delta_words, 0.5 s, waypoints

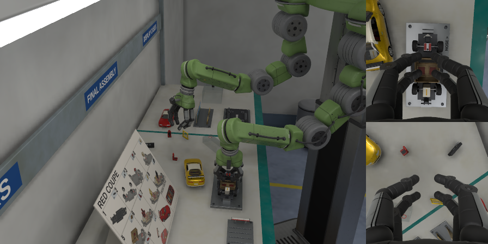R -18 754 1515, -22 98 -4, -73 -13 67, 26, tips 18 -21 146, 18 21 147, -18 21 147, -18 -21 147. L 168 810 1210, 5 92 38, 99 0 -14, 15, tips 18 14 147, 18 -17 147, -18 -17 147, -18 17 147. Base. Camera 875, 0 44 90, 100 0 0

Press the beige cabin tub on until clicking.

R right 0 open 1t500500500i500500500m500500500r500500500 L right 1 down 14 tipaway 0 close 15t500490500i500511499m500511499r500489499
